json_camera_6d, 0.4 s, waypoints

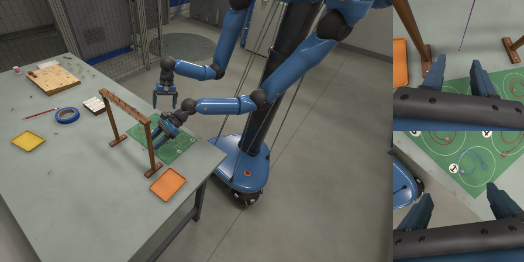R -172 -135 1085, -16 81 57, -94 4 -33, 94. L -189 51 887, -71 69 10, -53 -63 57, 44. Camera 771, 7 -70 -71
{"right": {"position": [-0.172, -0.135, 1.085], "rotation": [0.289, 0.587, -0.756, -0.943, 0.040, -0.330], "gripper": 0.094}, "left": {"position": [-0.189, 0.051, 0.887], "rotation": [-0.459, -0.354, -0.815, -0.529, -0.628, 0.571], "gripper": 0.044}}

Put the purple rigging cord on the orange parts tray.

{"right": {"position": [-0.172, -0.135, 1.085], "rotation": [0.289, 0.587, -0.756, -0.943, 0.040, -0.330], "gripper": 0.094}, "left": {"position": [-0.205, 0.061, 0.882], "rotation": [-0.460, -0.353, -0.815, -0.528, -0.629, 0.571], "gripper": 0.025}}
